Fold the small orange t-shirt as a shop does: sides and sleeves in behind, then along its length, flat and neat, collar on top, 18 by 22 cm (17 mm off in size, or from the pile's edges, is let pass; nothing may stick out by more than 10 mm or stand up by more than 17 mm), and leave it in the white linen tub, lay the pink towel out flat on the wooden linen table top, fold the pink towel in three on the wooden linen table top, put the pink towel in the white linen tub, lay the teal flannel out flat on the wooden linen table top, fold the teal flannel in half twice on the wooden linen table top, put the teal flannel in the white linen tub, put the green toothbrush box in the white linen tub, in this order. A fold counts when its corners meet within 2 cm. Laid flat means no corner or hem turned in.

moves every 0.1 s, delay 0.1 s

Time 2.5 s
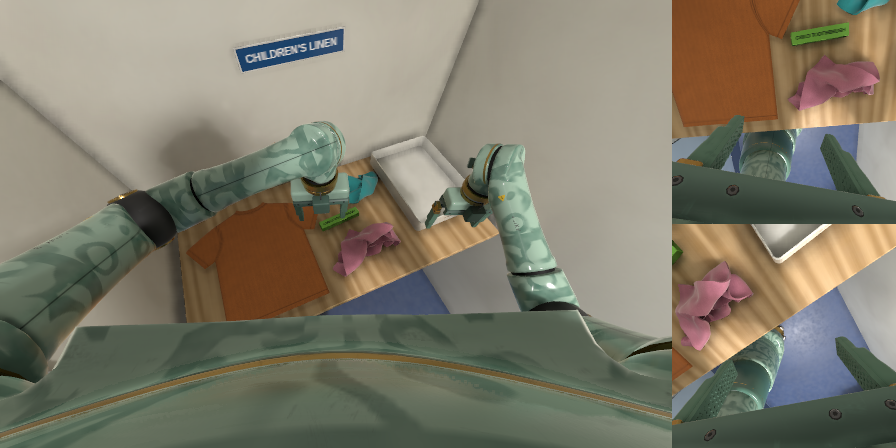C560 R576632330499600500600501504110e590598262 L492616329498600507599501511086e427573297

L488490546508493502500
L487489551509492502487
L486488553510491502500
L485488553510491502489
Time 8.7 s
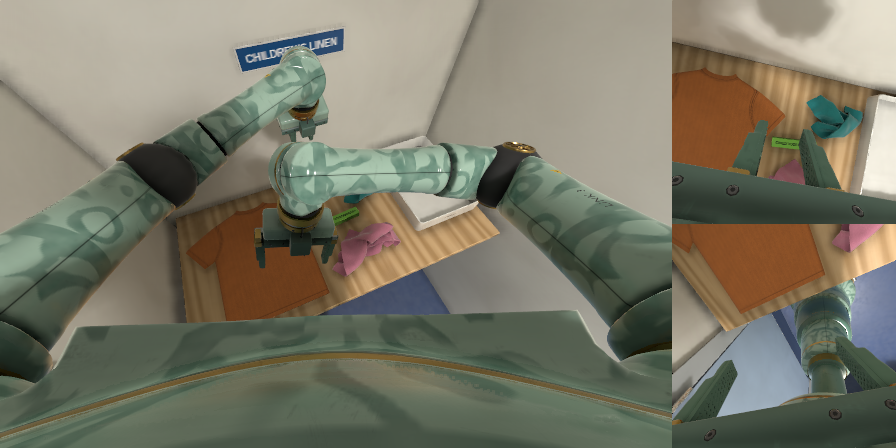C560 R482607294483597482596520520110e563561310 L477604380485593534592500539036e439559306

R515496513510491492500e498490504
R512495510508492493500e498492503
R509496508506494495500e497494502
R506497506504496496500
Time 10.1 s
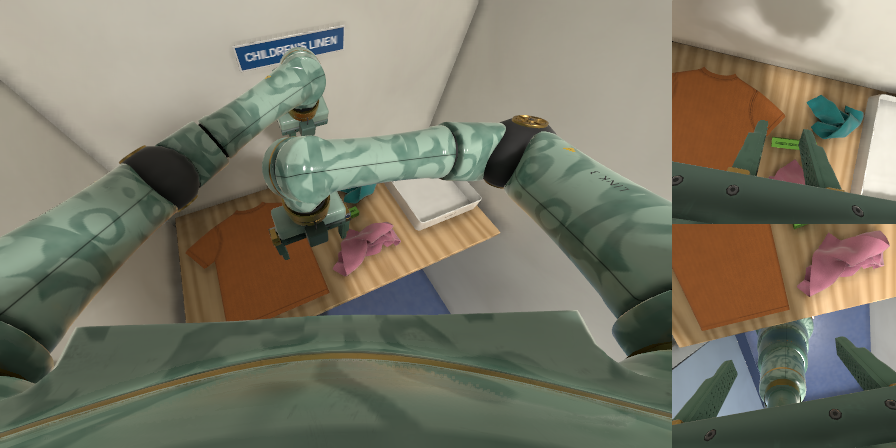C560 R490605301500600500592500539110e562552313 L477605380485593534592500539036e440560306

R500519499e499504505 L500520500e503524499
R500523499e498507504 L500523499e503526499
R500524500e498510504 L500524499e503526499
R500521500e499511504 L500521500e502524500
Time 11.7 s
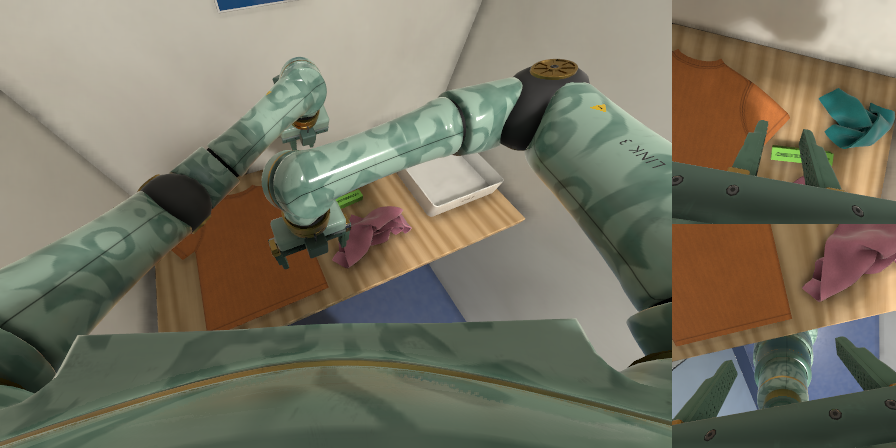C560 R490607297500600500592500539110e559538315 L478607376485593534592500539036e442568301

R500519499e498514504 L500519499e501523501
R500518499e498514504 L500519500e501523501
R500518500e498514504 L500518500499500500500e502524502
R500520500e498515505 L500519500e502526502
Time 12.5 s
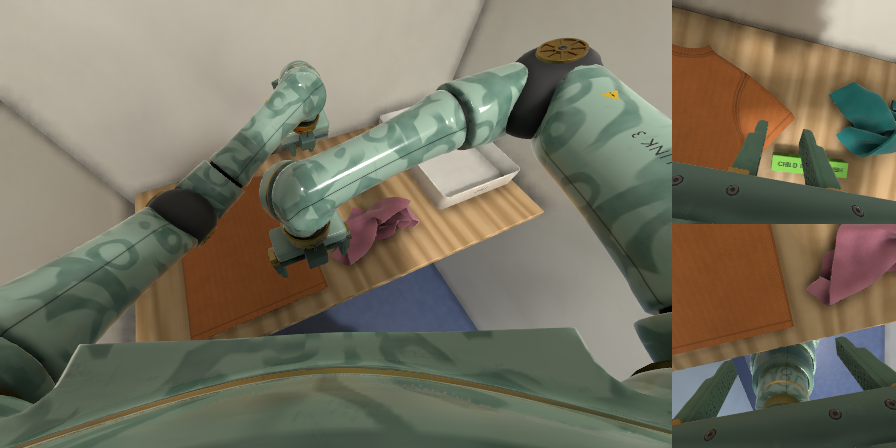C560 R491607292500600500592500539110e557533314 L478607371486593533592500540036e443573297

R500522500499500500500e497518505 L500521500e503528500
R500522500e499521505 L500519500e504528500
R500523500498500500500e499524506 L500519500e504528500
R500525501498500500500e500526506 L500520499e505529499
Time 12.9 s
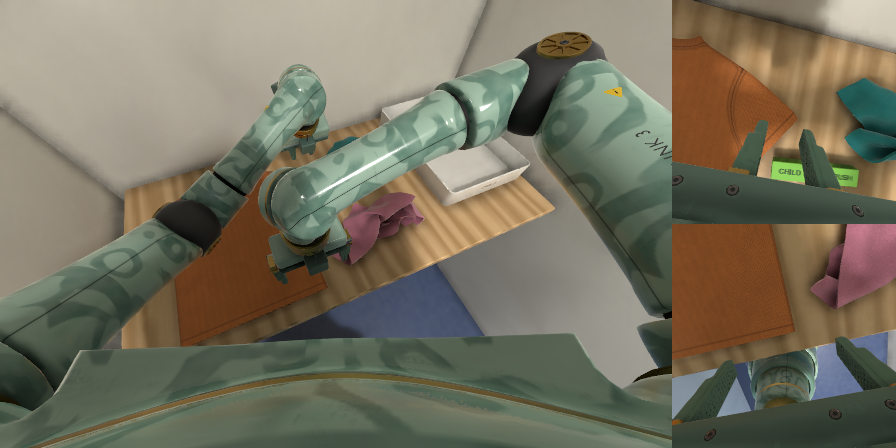C560 R491607289500600499592500539110e557532313 L478606368486593533592500539036e445576294

R500524501498500500500e500526506 L501519499e506530499
R500520500498500500500e500524507 L501515500501500500500e509530499
R500515500e500519506 L500512500e510527499
R500510500e500512504 L500507499e511518497
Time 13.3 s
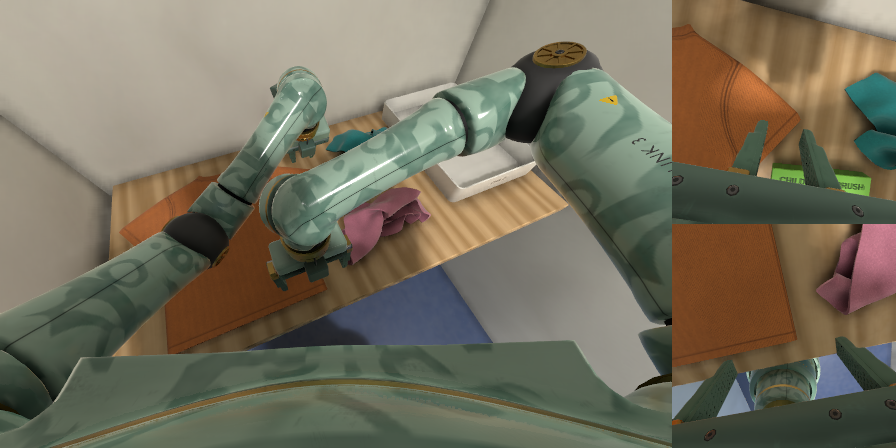C560 R491608286500600496592502539110e557533313 L478605365486593534592500539036e448579290

R500505499 L500502499e510509496
Le506502497
hold
hold
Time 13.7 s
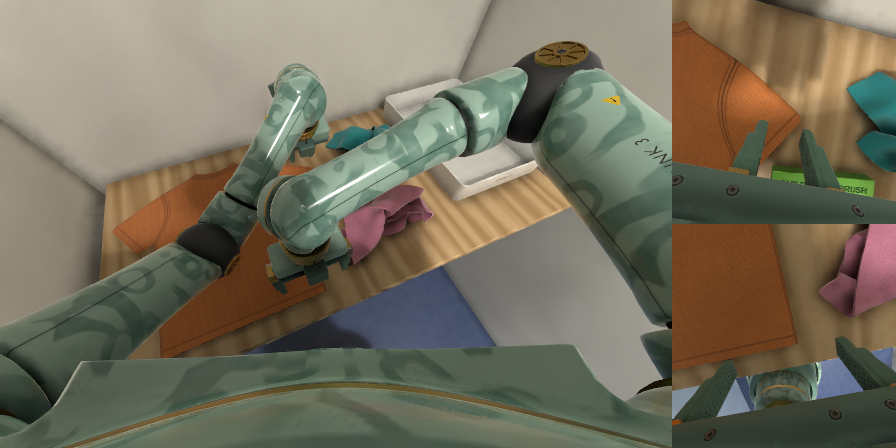C560 R491607285500600496592502539110e556533312 L478603363486593534592500539036e451581288

hold
hold
R501500501 L502500502 B499500502
R503500505499501500500 L506500505500501500500 B496499506
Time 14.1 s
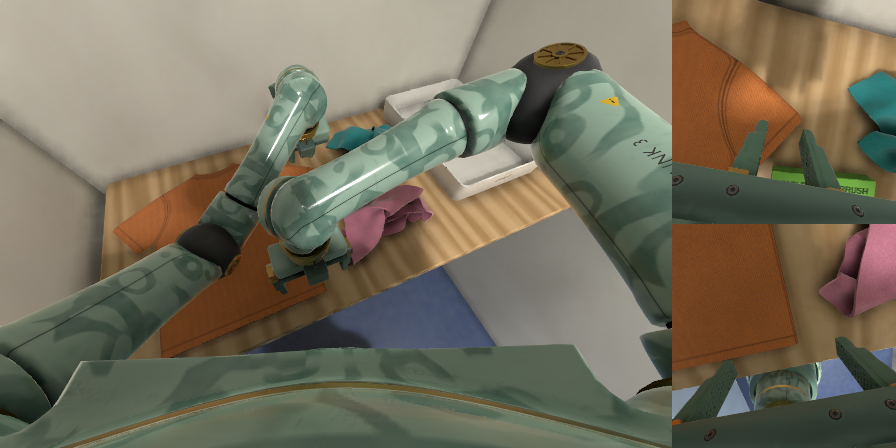C560 R491607285500600495592502539110e556533312 L478604364485593534592500540036e452581288

R504500508499502500500 L511499508500503500500 B493498511
R506499509500503500500 L515499510501504500500 B491498515
R506499510501504500500 L516499511501504500500 B490498517
R506500511500504500500 L515499512500503500500 B490497517
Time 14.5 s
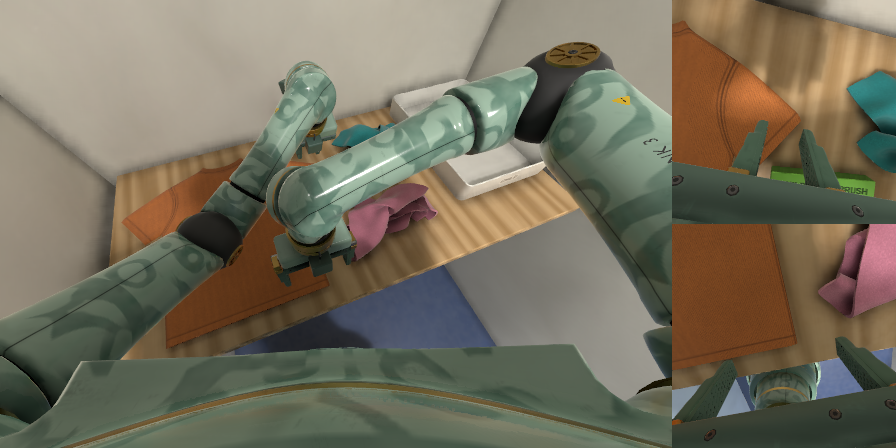C560 R493607289500600495593502536110e560533313 L483604368487593535593500536036e453578291

R506500510500503500500 L513499510500503500500 B491497515
R505500507 L511500507 B493498511
R502500503 L506500503 B496500506
R500500501500501500500
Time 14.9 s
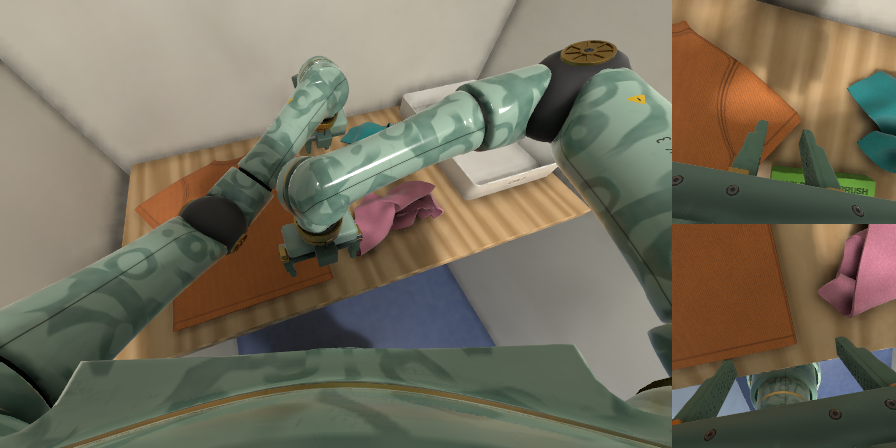C560 R495607293500600495594502533110e563533313 L488604372487593535595500533036e456572294

hold
hold
L500499500
hold
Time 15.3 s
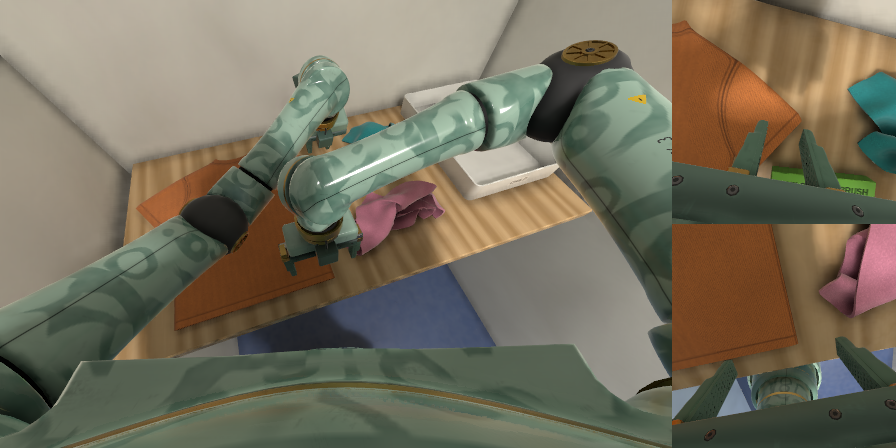C560 R495607293500600495595502532110e563533313 L489604372488593535595500533036e456572294

hold
hold
R500502499501500500485 L500502500
R500505498501500500460 L499506500499500500500
R500508497502500500460 L499510500
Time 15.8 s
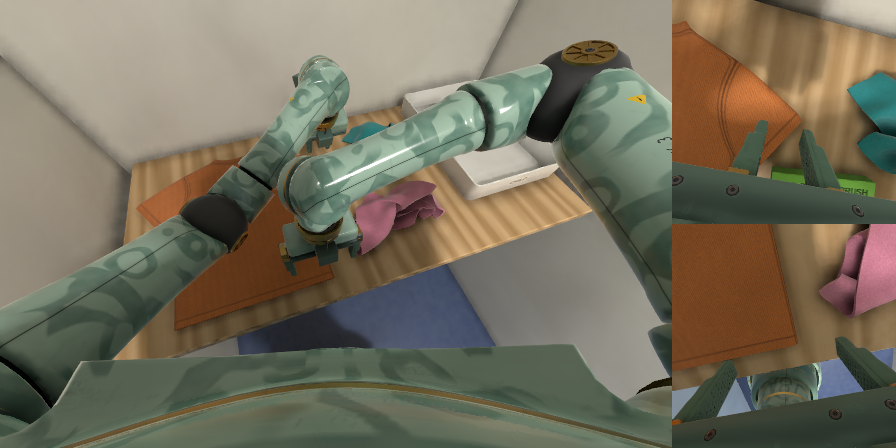C560 R495608293500600495595502532109e563533313 L488604372488593535595500533036e456572294

R501510497502500500460 L500512501499500499500
R501512497503499500463 L499515501498500499500
R500514498503499499500 L499516501498500499500
R500515499 L499517501498500499500
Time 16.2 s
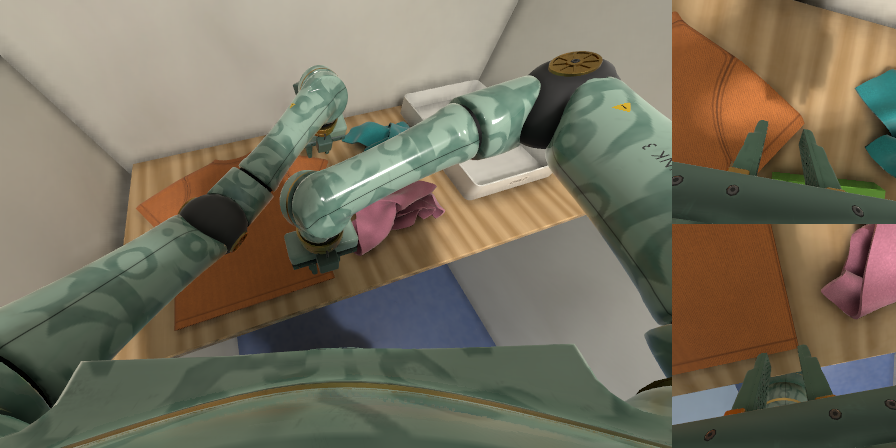C560 R495612292500600498595501532032e562536312 L488610372488594533594500533036e456571294

R500515499501500500500 L498517501
R501513499 L499515501499500499500
R500510499 L499513500498500499500
R500508500 L500510500
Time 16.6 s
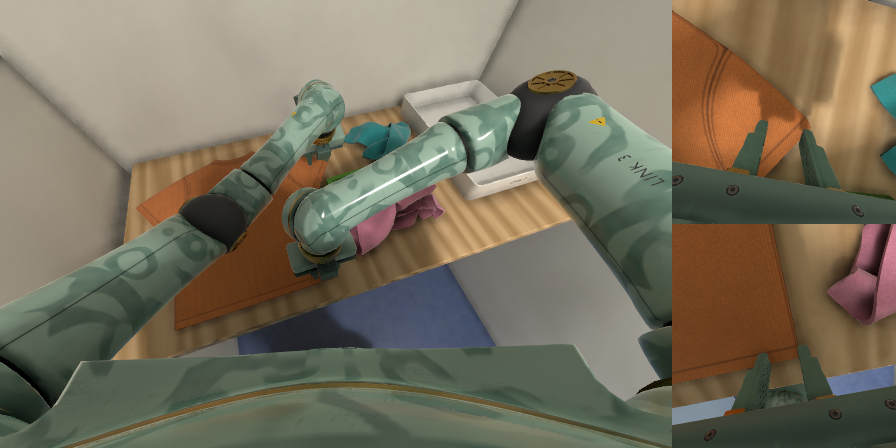C560 R495619291500600500594500533032e561540312 L487617373489595531594500533036e456571294

R500506500 L500508500
R500504499
R500501499
hold
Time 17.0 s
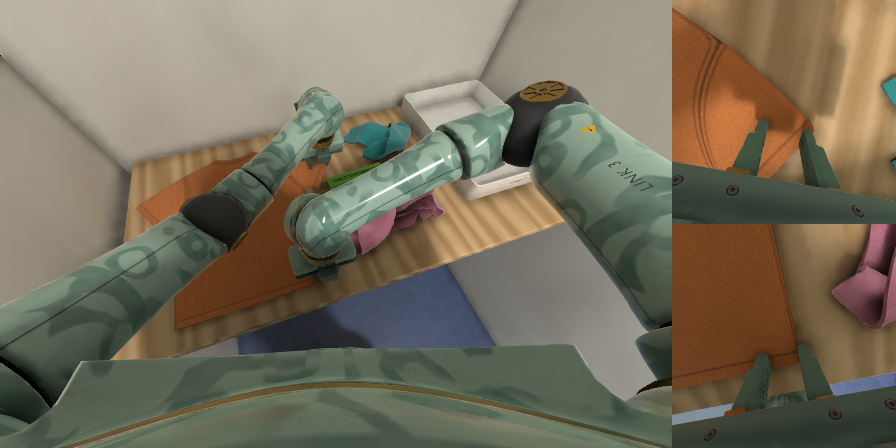C560 R495621291500600500594500533032e560542312 L487621373490595529594500533036e457571294

hold
R500502500 L500502500
R499504500 L500504500
R499504499 L500504499
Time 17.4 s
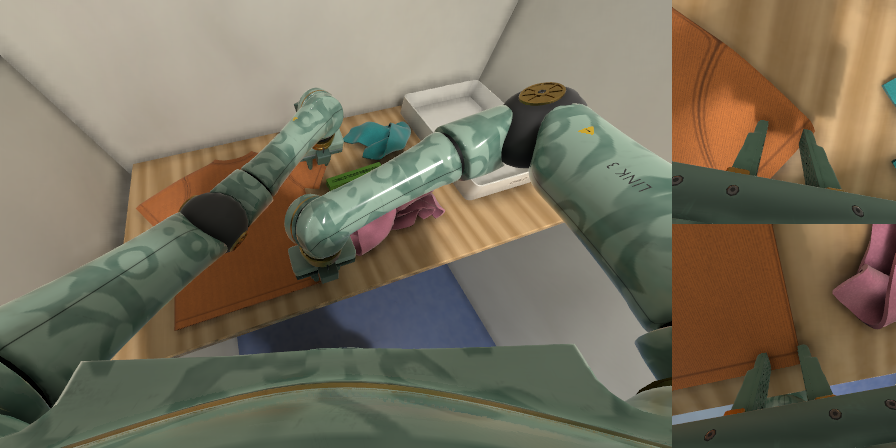C560 R495622291500600500595500533032e561542312 L487621373490595529594500533036e457571294

R499503499 L500504499
R499503499
hold
hold
R499502500500500500496 L499504499499500500494
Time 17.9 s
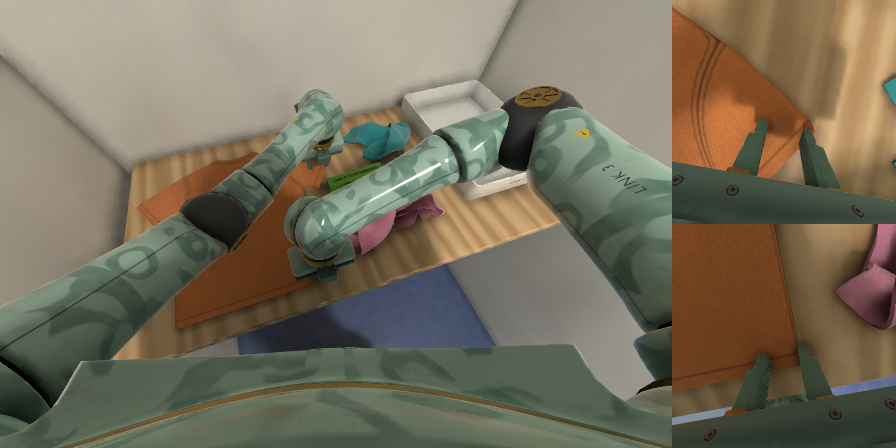C560 R495623292500600500594500533031e560543312 L487622374490595530594500533036e457571295

R498502499500500500491 L497503499499500500490
R498502499 L497503498
R498502499500500499497 L496503498500500500495
R498502499 L496503498
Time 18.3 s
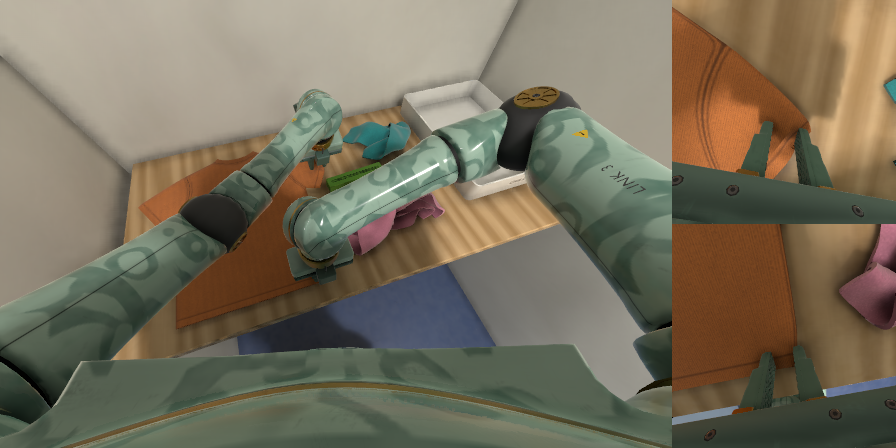C560 R494623291500600500594500533019e560543312 L487621373490595530594499533022e456571294

R498502499500500500497 L496503499499500501495
R498502499 L496503499
R498502499500500500496 L496503499499500500495
R497502499 L496503498500500500500
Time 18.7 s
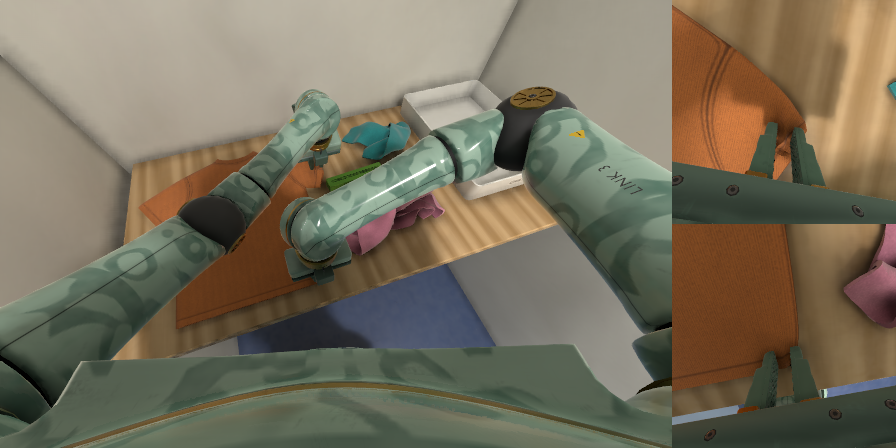C560 R493623291500600500594500533012e558543312 L486621373490595529595500533012e455572294

R497502499500500499497 L496503498500500501497
L496503498
R498502499500500500495 L496503499499500500495
L496503499
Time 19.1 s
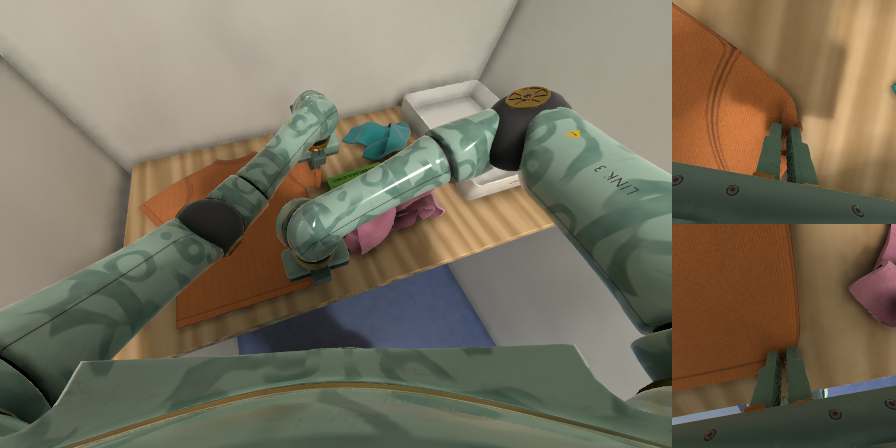C560 R492623291500600500594500533003e557543311 L485621373490595530595500533003e454573294

R498502499
L497503499
hold
hold
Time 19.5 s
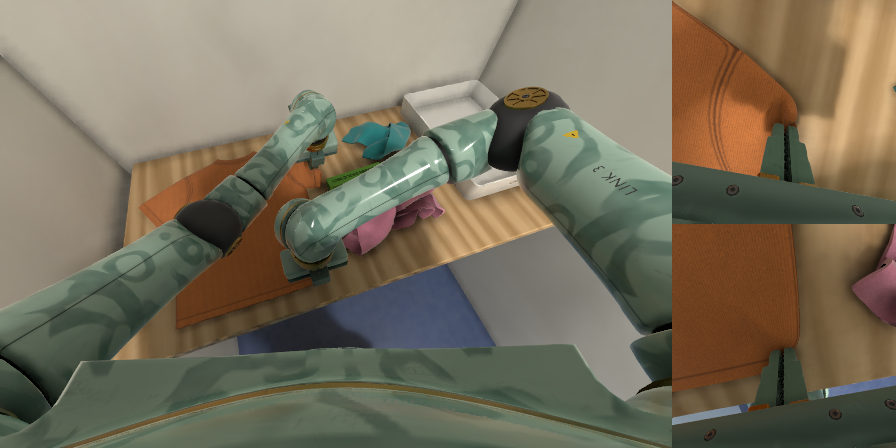C560 R491623290500600500594500533003e557543311 L484621372490595529595499533003e454574293

hold
R499499500 L499497499
R499496499 L498492499500500500500
R499495499 L498490499500500499500
R499496499500500499500 L497490498
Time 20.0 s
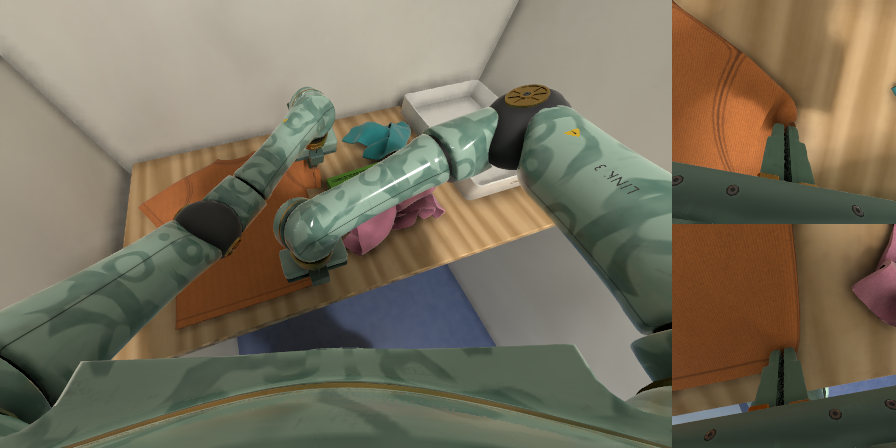C560 R491622290500600500594500533003e557543311 L483619372491595529595499532003e453574293

R499496499 L496489498500500499500
R498496499501501499500 L495488498500500498500
R498495498 L493486497499500498500e491501501
R497494498500500499500 L490484496499500498500e490501501
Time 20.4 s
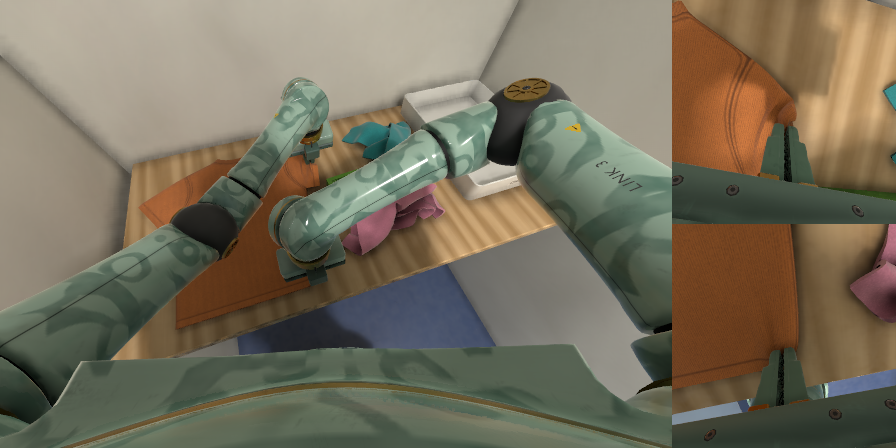C560 R491620290501600501595498532003e555541311 L482615371493595529595497532003e452575293

R496494498500499498500 L487481496499500497500
R495493498501500498500 L485480495499501496500
R493493497501500498500 L482481493499501496500
R492493497 L479481492499500496500
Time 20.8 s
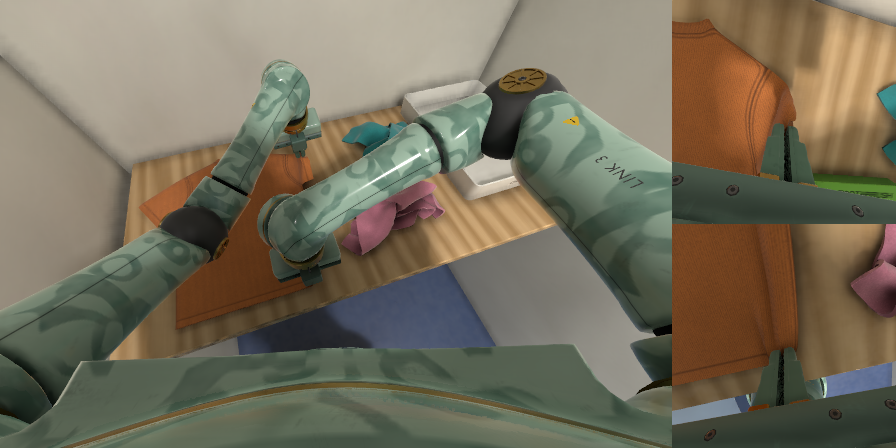C560 R489617289504600502595496532003e552539311 L476607369498596528595493531003e447576292

R491493497500500498500 L474482491499500496500
R490494496501500498500 L471484490499500496500
R489495495501500498500 L468488489498500496500
R488496496501500498500 L466493489498500496500
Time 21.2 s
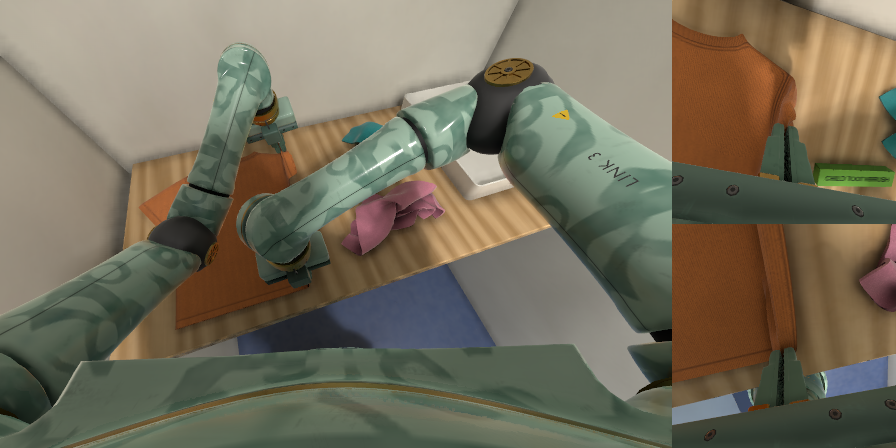C560 R485615288507600502594493533003e546536311 L464599365504596528594487531003e442580290

R488498496501500497500 L465498489499500495500
R489500496 L465503488499500495500
R489502496501500498500e486504495 L467508488499500495500
R490503496501500498500 L470512489498501496500
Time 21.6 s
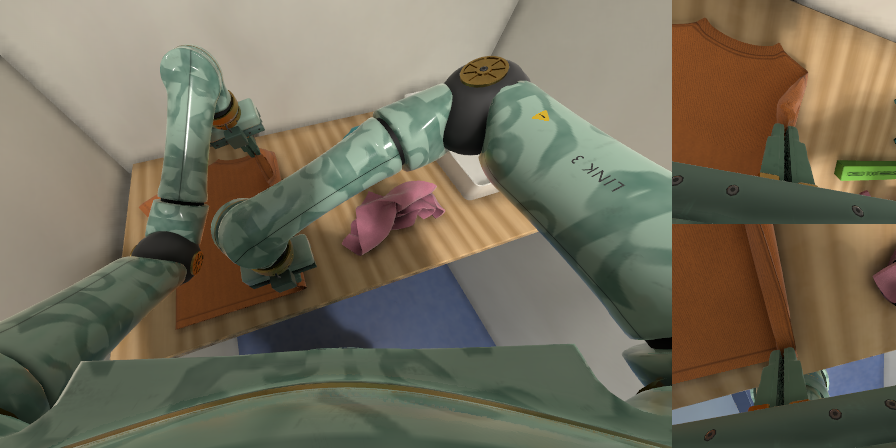C560 R480614286510599504594489532003e539535309 L449599360511596526593481531003e435584286

R491504496501500498500 L473516491498501496500
R492505497 L476518492499500496500
R493505498500500499500 L480519493500500496500
R494505498500500498500 L484518494500500497500
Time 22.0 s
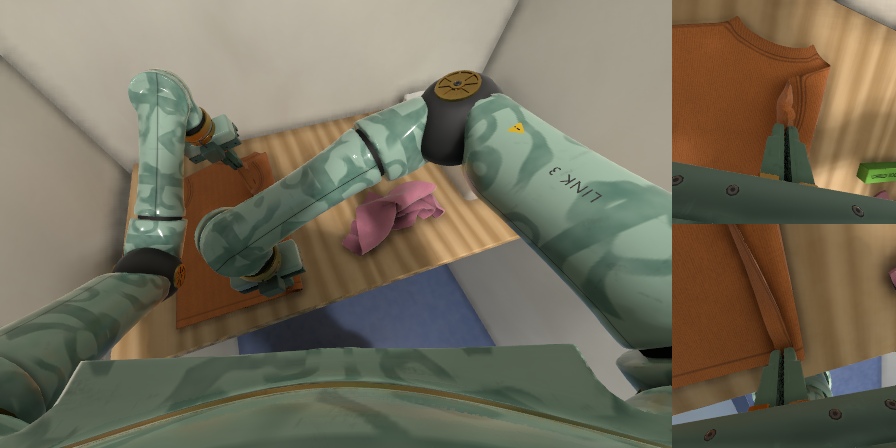C560 R476617285513599505594487532003e533537307 L438607357517595524592475531003e427588280

R496505498501500498500 L487517495499500497500
R497505498 L489516496500500497500
R498504499 L492514497500500498500
R498504499500500499500 L494511497500500498500
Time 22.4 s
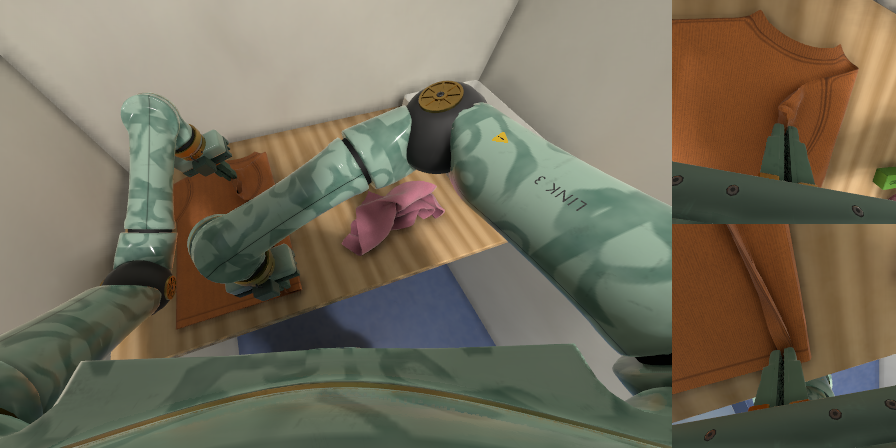C560 R474619284515599505593484532003e530538305 L433614355522595524591471531003e423590275

R499503499 L496510498
R499502499 L496509498500500499500
R499502499e499506499 L497507499500500499500
R499502499501500499500e500508499 L498505499
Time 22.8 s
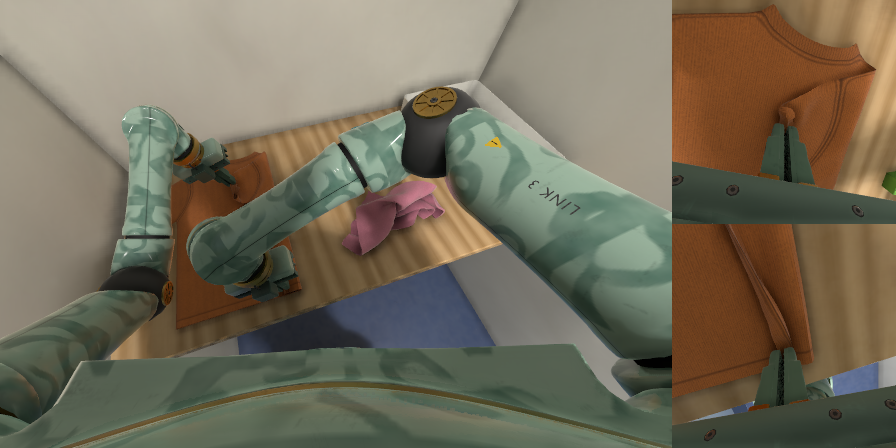C560 R474620284516599505593483532003e529539304 L431618354524594523590470531003e422592273

R500501500 L499503499
hold
hold
R500500500500500500517 L500500500500500500519
L500499500
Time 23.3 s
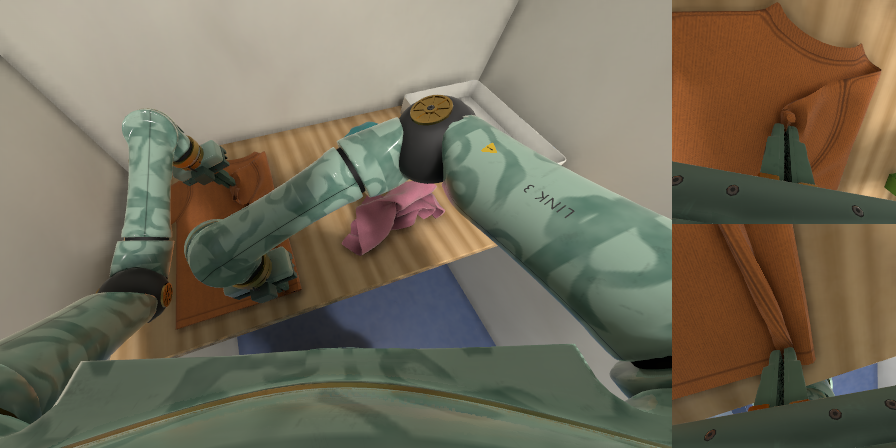C560 R473620284517598506593482532003e528541304 L430619354524594523590469531003e421592273

hold
hold
R500499499500500500520 L501499499500500500522
hold
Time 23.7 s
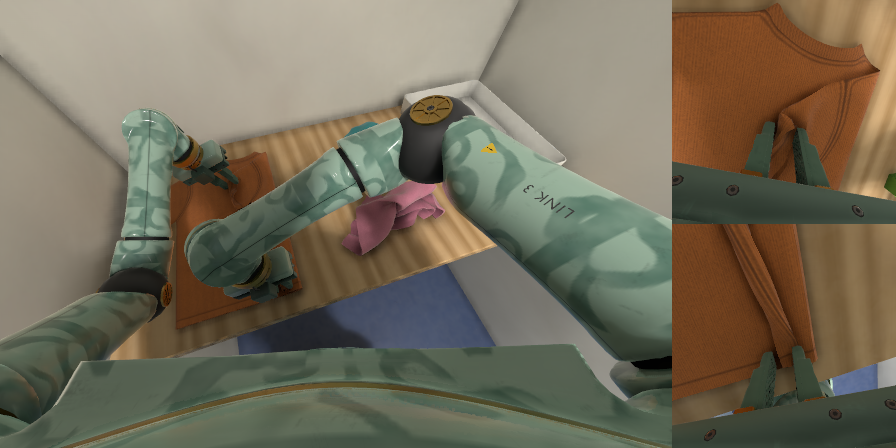C560 R473621284517598506593482532020e528541304 L430619354524594523590469531022e421592273

hold
R501500500
hold
hold
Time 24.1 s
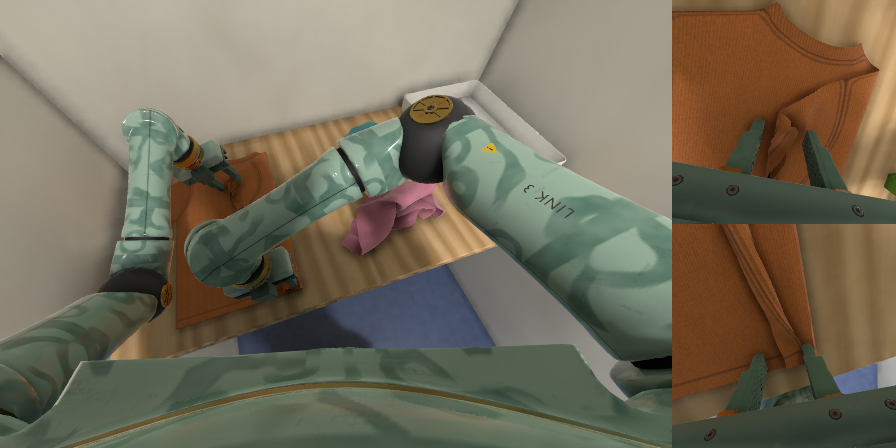C560 R473620284517598506593482532040e528541304 L431619354524594523590469531044e422592273

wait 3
R501500500499500502500 L501500500498500502500
R502500500499500504500 L502500501497500505500
R502500500498500505500 L503500501497500507500
R502499501498500506500 L503500500496500508500
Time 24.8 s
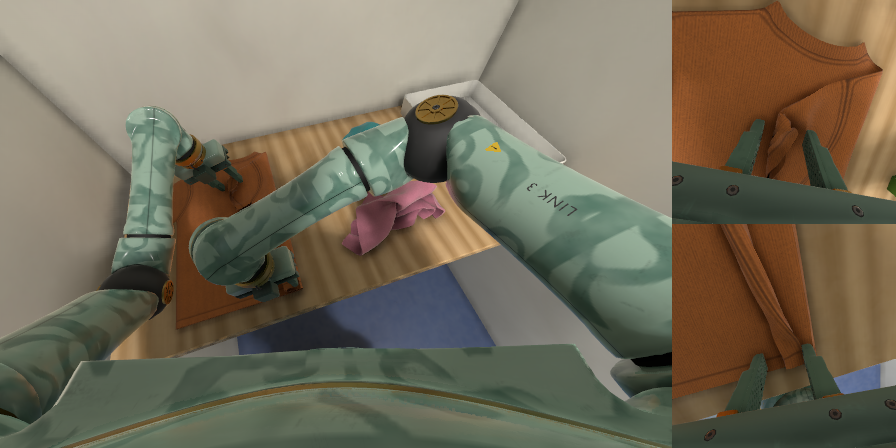C560 R474621284514599505594485532040e531541305 L431619354521595521591473532044e422591274

R501499501498500507500 L502500500495501509500
R501500500498500507500 L501499501494501510500
R500500500497500508500 L500500500493500512500
R499500500497500509500 L499500499493500513500
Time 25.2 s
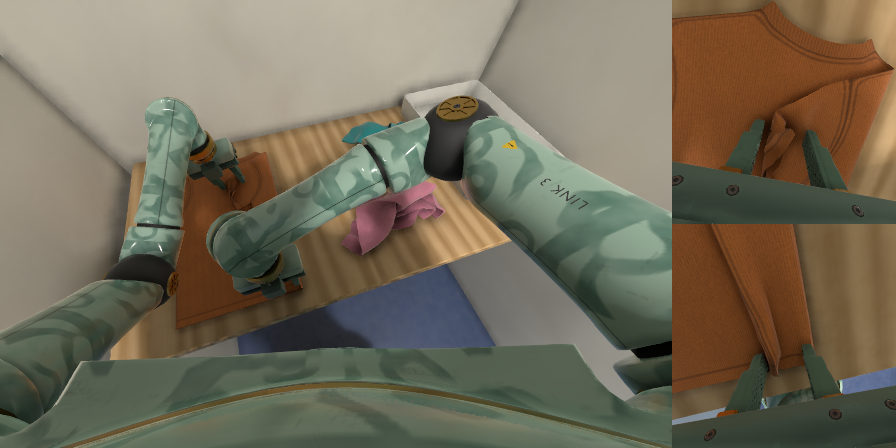C560 R474620284504600502594495532040e537544307 L432620354508599514594488532044e425589278

R499500499497500508500 L498500498494500511500
R498500498498500506500 L497499498496500508500
R496500498499500504500 L494499498498501505500
R494500498 L492499497
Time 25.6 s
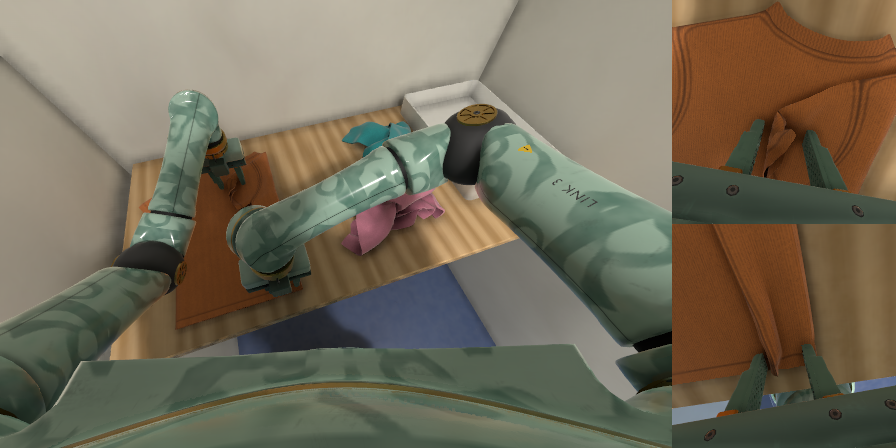C560 R474621284493600497594507532040e544547308 L431620354492600505594506533044e428586282

R491500497 L489500495500500500500
R489499495 L486500495
R487499495 L483500494
R487500495 L483500494
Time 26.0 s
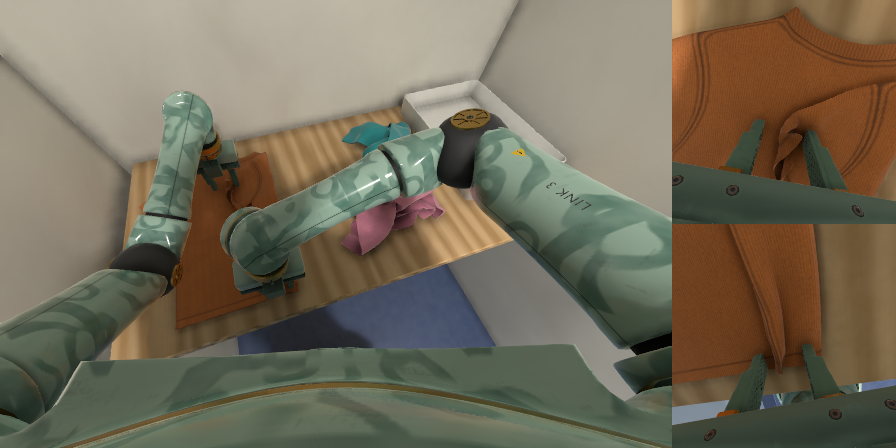C560 R470621283492600497594509532040e541548308 L426620352491599504594507532044e426587281

R487500495 L483500494
R487500495 L484499494
R488499495 L485499494
R489499496 L486500495
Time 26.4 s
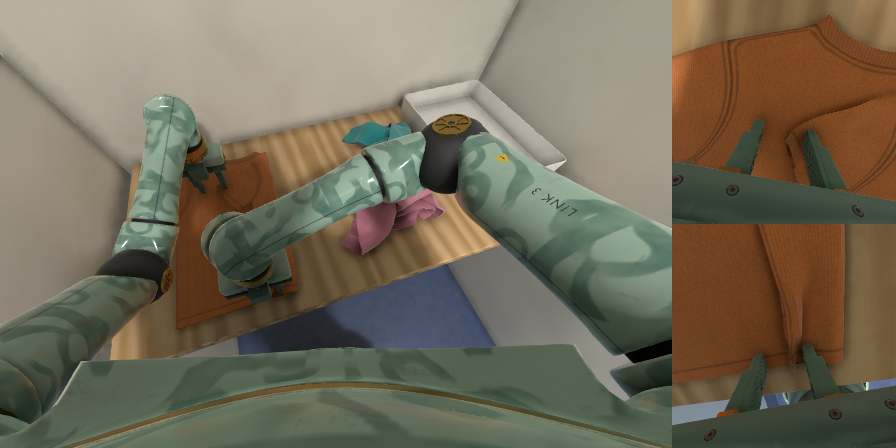C560 R464621281492600497594509532040e536548306 L419620350491600505594507532044e422588278

R490500497 L487500495
R491500497 L489499496
L494499498
L498499499
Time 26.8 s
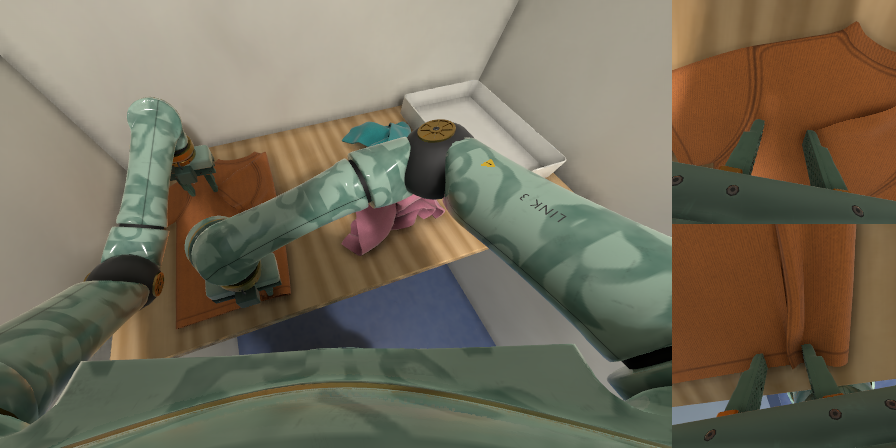C560 R460621280492600497594509532040e532548304 L413620348491600504594507532044e419588276

hold
hold
R500501499 L500498499
R501502500 L500495499
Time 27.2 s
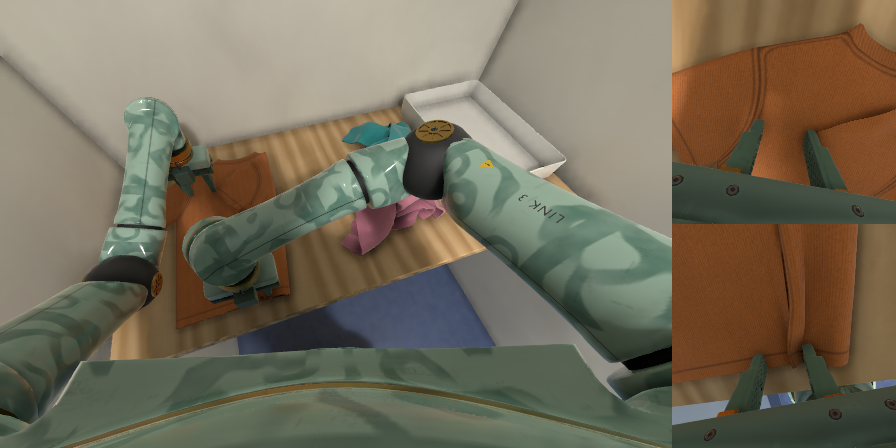C560 R460621280492600497594509532040e531548304 L413620348491600504594507532044e418588276

R501502500 L500493499501500499500
R502502500 L500491499502500499500
R502501500 L499490498
R503501501 L499488498501500499500
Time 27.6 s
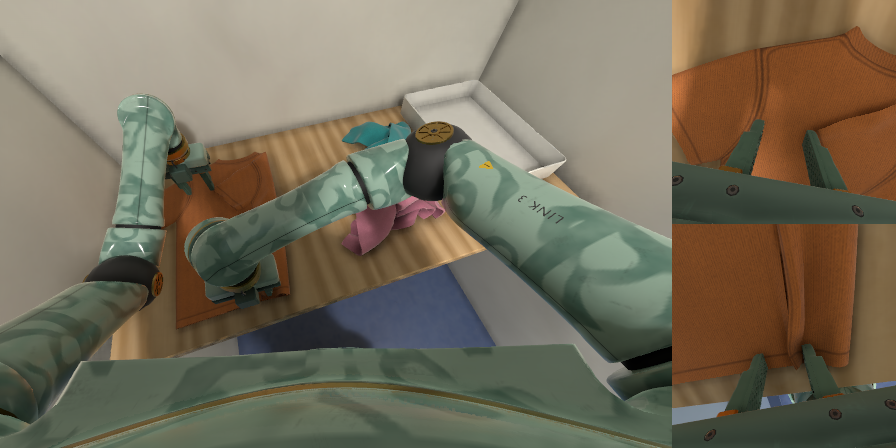C560 R460621280492600497594509532040e532549304 L412617347492599506594506532044e419588276

R505501502 L500487498502500499500e495499499
R506501502 L500486498502500499500e487496498
R506501502 L499485497502500499500e482494498
R506501502 L498485498502500499500e480492498
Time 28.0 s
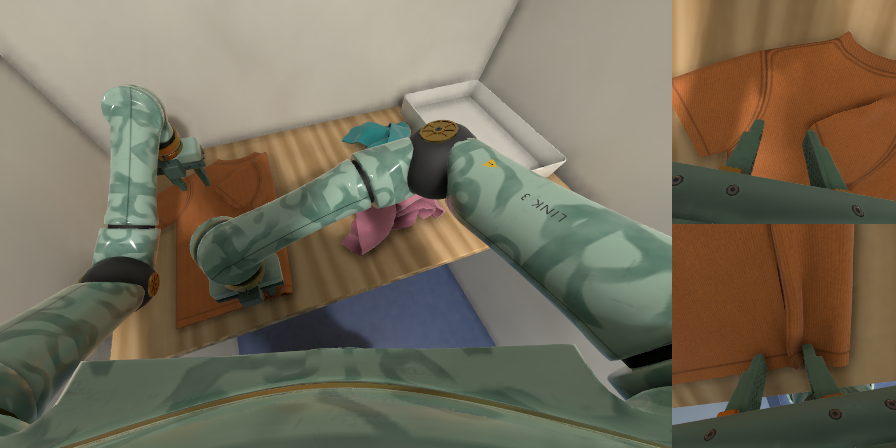C560 R462622280492600497594509532040e533549304 L412612347493599509595504532044e416588276

R506501502 L499486498502500499500e482492499
R507501502 L499487498e484492499
R507501502 L500489498501500499500e486493499
R506501502 L500491498501500499496e487493498
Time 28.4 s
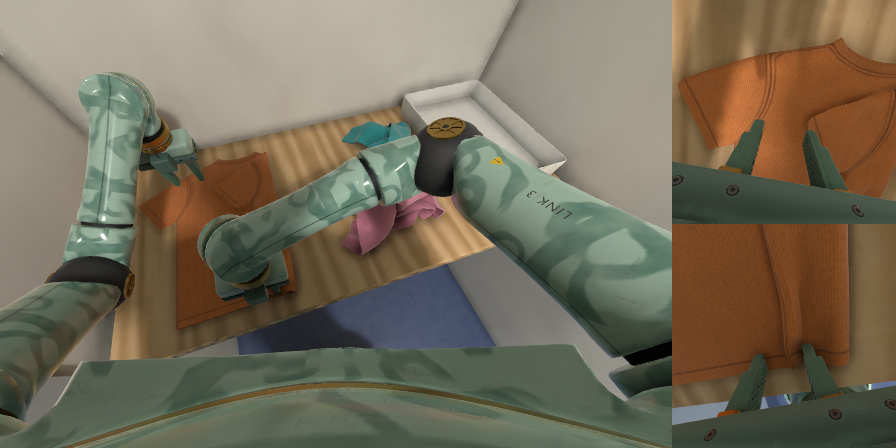C560 R464621281492600497594509532040e535549305 L412606346494599512595502533044e409584275

R505501502 L500493498501500499500e488493498
R504501502 L499494499501500499500e490494499
R503501501 L500496500
L500498500
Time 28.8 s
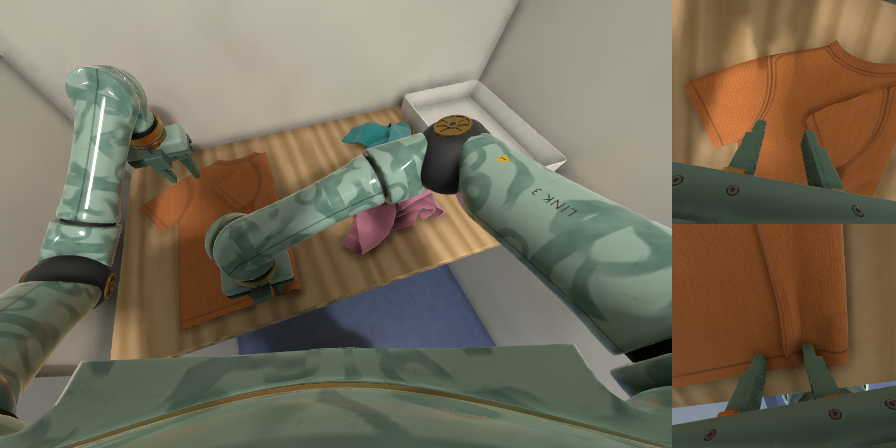C560 R466622282491600497594509532040e537548306 L412603345495599513595500533040e404582274

hold
hold
hold
R501499500
R501497500
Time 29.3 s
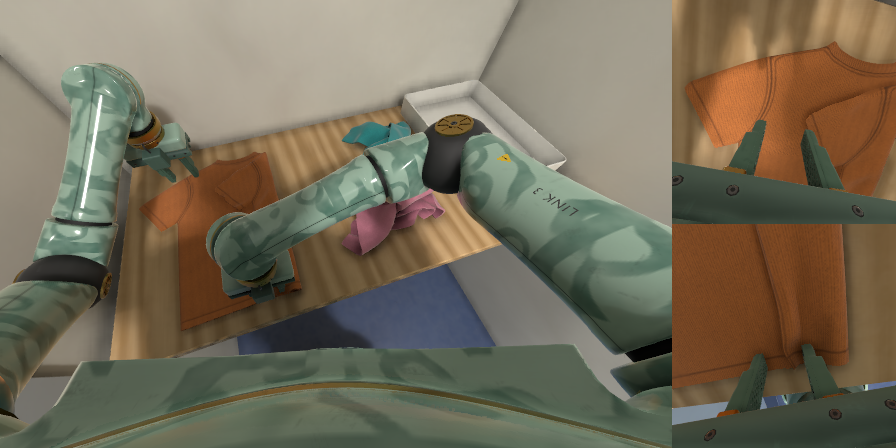C560 R466621282492600497594509532040e537548306 L412602345495599513595500533040e403581274

R500492500
R500487500
R502480504501500498500
R504475510501500496500
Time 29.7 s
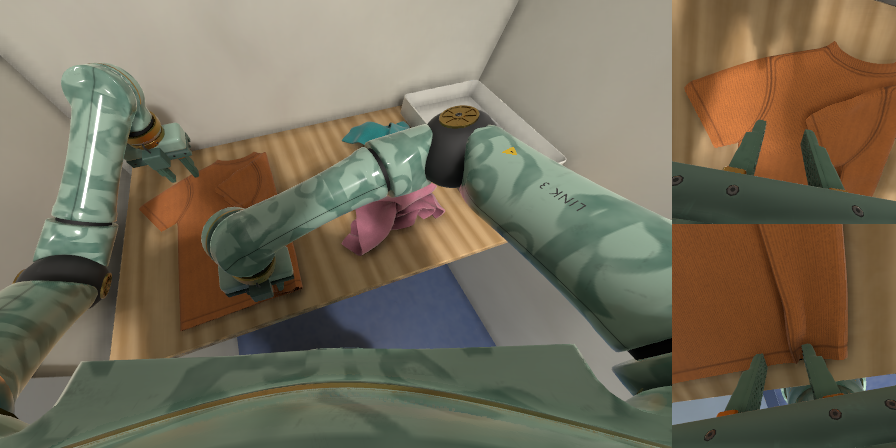C560 R466617282492600497594509532040e538546307 L412602345495599513595500533040e403581274

R505470516501500495500e501478504
R506469521501500496496
R506472521501500496500
R505478517501500497500
